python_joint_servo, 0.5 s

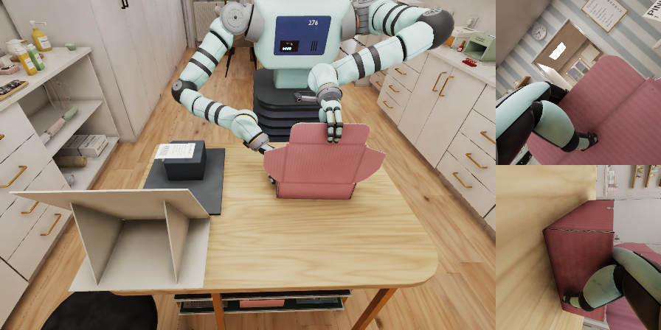R joints 32 44 -47 105 52 -38 -34, 502 -107 24, 67 2 -75, 5 100 7, 9, tips 13 25 105, 17 46 106, 3 47 105. L joints 97 33 -98 106 42 -100 144, 567 -6 218, 63 -4 -77, -77 4 -63, 34, tips 13 -16 104, 18 -62 105, 3 -63 105. Torso joints 277. Base. Camera 1079 -215 565, -77 2 -64, 3 100 0
right.servo_j([0.561, 0.774, -0.820, 1.825, 0.906, -0.664, -0.598])
right.gripper.move(0.009)
right.move_thumb(0.013, 0.025, 0.105)
right.move_index(0.017, 0.046, 0.106)
right.move_middle(0.003, 0.047, 0.105)
left.servo_j([1.689, 0.581, -1.703, 1.850, 0.729, -1.740, 2.517])
left.gripper.move(0.034)
left.move_thumb(0.013, -0.016, 0.104)
left.move_index(0.018, -0.062, 0.105)
left.move_middle(0.003, -0.063, 0.105)
torso.move(0.277)
base.move(0.000, 0.000, 0.000)

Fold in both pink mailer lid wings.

right.servo_j([0.555, 0.771, -0.819, 1.819, 0.894, -0.651, -0.609])
right.gripper.move(0.000)
right.move_thumb(0.017, 0.061, 0.086)
right.move_index(0.015, 0.022, 0.092)
right.move_middle(0.004, 0.035, 0.098)
left.servo_j([1.481, 0.518, -1.690, 1.810, 0.328, -2.014, 2.647])
left.move_index(0.018, -0.063, 0.106)
